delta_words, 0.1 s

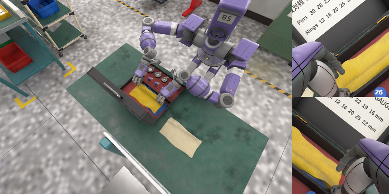R -51 864 551, -17 95 -27, -51 -32 -80, 30, tips 15 25 125, 21 70 125, 4 70 125, -12 71 122. L 97 864 418, -25 95 -21, 73 32 60, 30, tips 15 -25 124, 21 -70 126, 4 -70 125, -13 -70 122. Base. Camera 919, -1 89 45, 100 1 0

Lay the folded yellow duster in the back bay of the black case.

R up 1 open 3t501497501i500500500m500501500r500500500 L up 2 tipaway 0 open 3t500502500i500500499m500500500r500500499 B500500500
